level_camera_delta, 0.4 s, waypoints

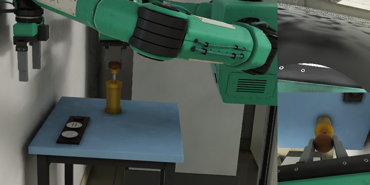R -66 388 1558, 0 100 0, -99 0 -17, 42. L -255 297 1110, 0 100 0, 4 0 100, 110. Camera 557, 1 30 96, 100 -4 0

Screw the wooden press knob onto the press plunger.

R500501499500505500511 L500500500500500500500
